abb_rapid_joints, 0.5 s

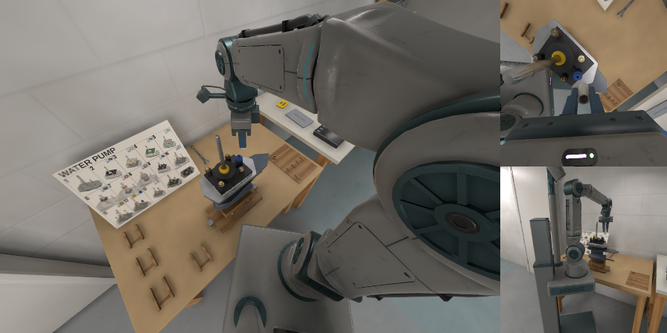R joints 19 -5 56 111 4 72 -64, 340 237 374, 1 0 -100, 98 17 1, 20. Torso joints 463. Base. Head 9 55. Camera -6 162 739, 57 9 -82, 15 -99 0
MoveAbsJ [18.6,-4.6,55.8,110.6,3.8,71.7,-64.1], vmax, fine, tool0;
g_MoveTo 19.7;
Set_torso [463.0];
Set_base [0.0,0.0,0.0];
Set_head [8.7,54.9];

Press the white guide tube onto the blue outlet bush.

MoveAbsJ [16.9,-3.9,57.6,113.3,3.8,68.9,-61.1], vmax, fine, tool0;
g_MoveTo 12.8;
